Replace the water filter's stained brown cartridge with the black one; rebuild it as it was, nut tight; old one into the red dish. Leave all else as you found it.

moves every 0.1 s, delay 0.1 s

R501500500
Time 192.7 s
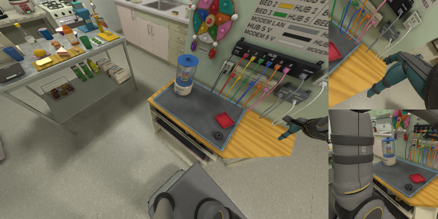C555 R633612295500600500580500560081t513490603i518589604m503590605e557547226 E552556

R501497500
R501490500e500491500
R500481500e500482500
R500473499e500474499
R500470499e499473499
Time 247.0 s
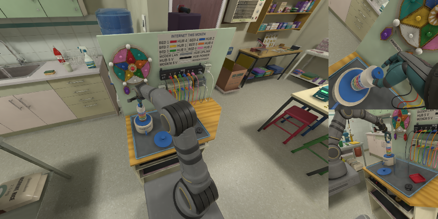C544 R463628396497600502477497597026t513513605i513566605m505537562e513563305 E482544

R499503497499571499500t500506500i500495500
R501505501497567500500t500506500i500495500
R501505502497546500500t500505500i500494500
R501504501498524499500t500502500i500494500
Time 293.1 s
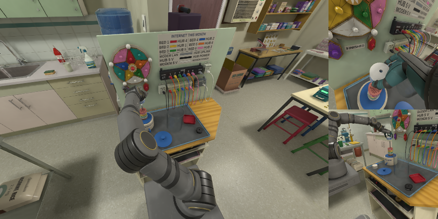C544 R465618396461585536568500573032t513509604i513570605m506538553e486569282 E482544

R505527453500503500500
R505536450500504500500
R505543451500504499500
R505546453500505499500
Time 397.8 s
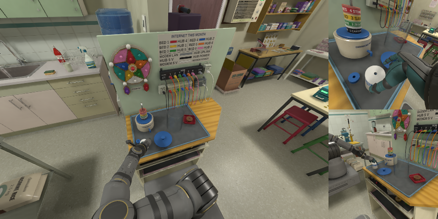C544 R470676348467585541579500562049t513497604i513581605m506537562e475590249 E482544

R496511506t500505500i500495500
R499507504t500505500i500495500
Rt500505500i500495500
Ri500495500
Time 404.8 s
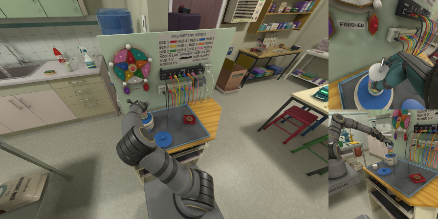C544 R465642399461585536567500574037t513505604i513571605m506538552e484575290 E482544

Rt500495500i500507500m500499505
Rm500498506
Rm500499506
R501499500t500498500i500503500m500500505
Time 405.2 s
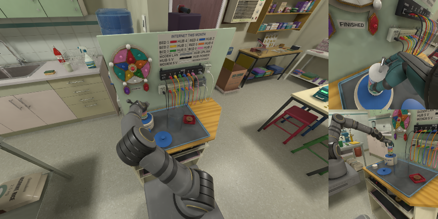C544 R465642399461585536567500574044t513500604i513578605m506536559e484575290 E482544

R503495499t500498500i500503500
R505491497t500498500
R507486495
R509483492
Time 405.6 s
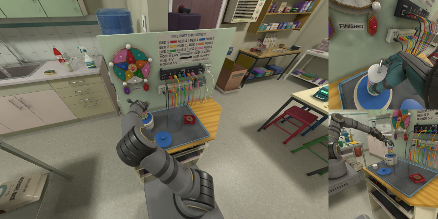C544 R466640398461585536568500574048t513498604i513581605m506536562e484574290 E482544

R511482486500501500500
R513486479
R513496466499503500500
R513508456499503500500
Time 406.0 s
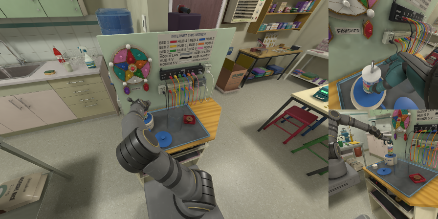C544 R470635391461585536568500573049t513498604i513581605m506536562e487568282 E482544

R511519450500504500500m500500501
R510526448500505500500
R508531449500505500500
R506534451499505500500
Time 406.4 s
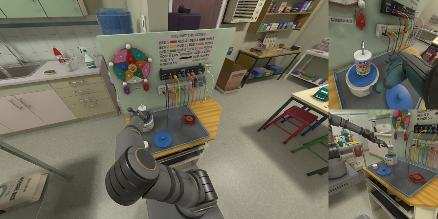C544 R473641375463585538572500570049t513498604i513581605m506536563e486568271 E482544

R505537453499505499500
R504540455499505499500
R502542457500505499500
R501544460500505500500
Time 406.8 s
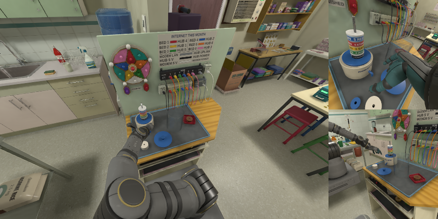C544 R474655359465585540576500565048t513498604i513581605m506536563e482574257 E482544

R499547464
R498547471499503500500
R496542482
R495532493
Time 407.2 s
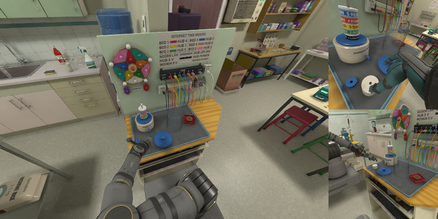C544 R473671347467585542579500562048t513498604i513581605m506536563e478585247 E482544

R496519499
hold
R500502501
hold
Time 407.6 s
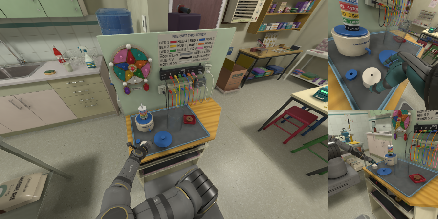C544 R472678346467585542579500562048t513498604i513581605m506536563e475591246 E482544

hold
R498507504
R495514508
R494519510
R494518510t500503500i500498500
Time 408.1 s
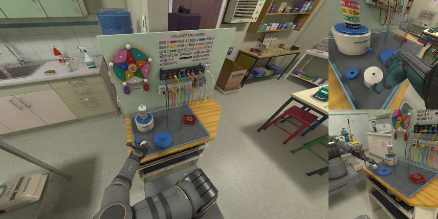C544 R471680347468585542579500562048t513498604i513581605m506536563e474593248 E482544

R495515508t500506500i500495500
R496512507
R498507504t500505500i500496500
Rt500505500i500496500
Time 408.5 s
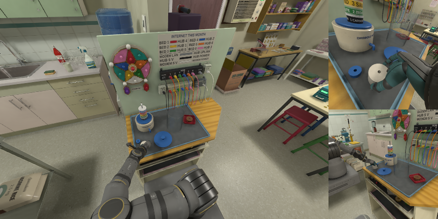C544 R469686350468585541579500562040t513503604i513576605m506536563e471599252 E482544

Ri500495500
Rt500504500i500496500
Rt500504500i500495500
Rt500501500i500498500
Rt500505500i500494500m500500498
Rt501509500i501490500m500500497
Rt501510500i501489500
Rt501512499i501488499m500500497
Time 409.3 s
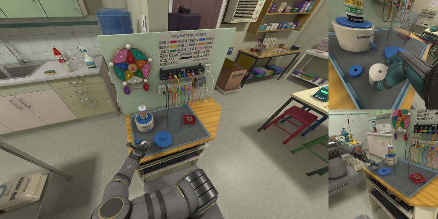C544 R469686350468585541579500562034t513508605i513570606m506536560e471599252 E482544

Rm500500497
hold
Rm500500497
R501499501
R501495501
R501488502i501489499m500500498
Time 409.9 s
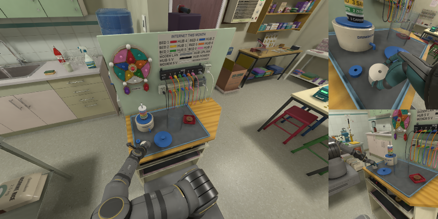C544 R469686350468585541579500562033t513508604i513570605m506537556e471599252 E482544

R500472504500499500500
R500458508
R499446514500498500500m500501499
R499442520500497500500
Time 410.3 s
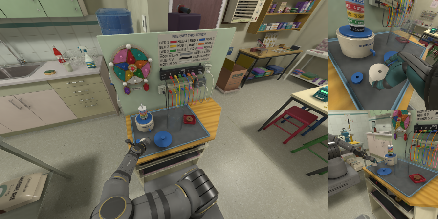C544 R468674352467585541578500563033t513508604i513570605m506537554e474590252 E482544

R499440525500496500500e519460515
R499442529500496500500e519462519
R499443533500496500500
R498445536501496501500
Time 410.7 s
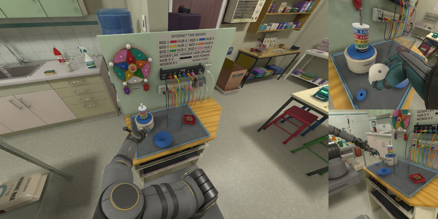C544 R468655360465585539575500566034t513508604i513570605m506538553e479579255 E482544

R498446538501496501500
R498447539501496500500
R498448540500496500500
R498450542500496500500
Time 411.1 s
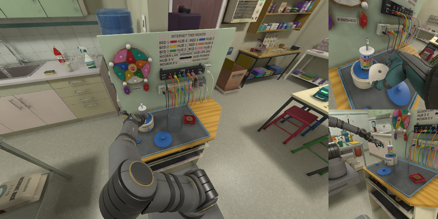C544 R467637373463585538572500570034t513508604i513570605m506538553e485569264 E482544

R497452544500496501500
R497455546501496501500
R497461545
R498470542
